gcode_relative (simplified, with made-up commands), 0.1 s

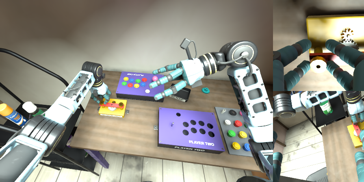R 404 -110 380, 7 89 -45, 85 -29 -44, 112, tips 19 -66 131, 19 66 131, -19 66 131, -19 -66 131. L 583 130 82, 0 0 -100, -28 -96 0, 19, tips 19 17 131, 19 -18 131, -19 -19 131, -19 19 131. Base. Head -7 50. Camera 131 -10 681, 63 -8 -77, -12 -99 0

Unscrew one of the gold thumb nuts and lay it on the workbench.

T2 G91 G1 X-1.6 Y3.8 Z0.1 A0.1 B0.0 C12.1 S19.0
